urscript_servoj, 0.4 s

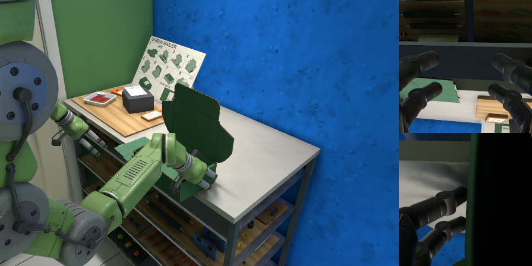R joints -15 -13 38 75 3 -70 -53, 609 -116 850, 67 -6 -74, 2 100 -7, 3, tips 18 -3 143, 18 16 142, -18 14 144, -18 -5 144. L joints 28 -31 41 93 49 -92 -96, 468 303 844, 55 -12 -83, 11 99 -7, 52, tips 18 34 146, 18 -34 146, -18 -34 146, -18 34 146. Torso joints 736. Base. Camera -6 -597 1459, 66 57 -49, 68 -73 6
servoj([-0.2645, -0.2305, 0.6608, 1.3040, 0.0570, -1.2203, -0.9181]) # right
rq_move(248) # right
set_thumb([0.018, -0.003, 0.143]) # right
set_index([0.018, 0.016, 0.142]) # right
set_middle([-0.018, 0.014, 0.144]) # right
set_ring([-0.018, -0.005, 0.144]) # right
servoj([0.4931, -0.5368, 0.7081, 1.6298, 0.8596, -1.6048, -1.6783]) # left
rq_move(149) # left
set_thumb([0.018, 0.034, 0.146]) # left
set_index([0.018, -0.034, 0.146]) # left
set_middle([-0.018, -0.034, 0.146]) # left
set_ring([-0.018, 0.034, 0.146]) # left
set_torso([0.736])
set_base([0.000, 0.000, 0.0000])

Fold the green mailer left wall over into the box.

servoj([-0.2647, -0.2278, 0.6564, 1.2976, 0.0549, -1.2195, -0.9231]) # right
rq_move(255) # right
set_thumb([0.018, 0.010, 0.135]) # right
set_index([0.018, -0.005, 0.132]) # right
set_middle([-0.018, -0.014, 0.129]) # right
set_ring([-0.018, 0.021, 0.128]) # right
servoj([0.5281, -0.5915, 0.5014, 1.6405, 0.9372, -1.1062, -1.9592]) # left
set_ring([-0.018, 0.035, 0.146]) # left
set_base([0.000, 0.000, -0.0005])
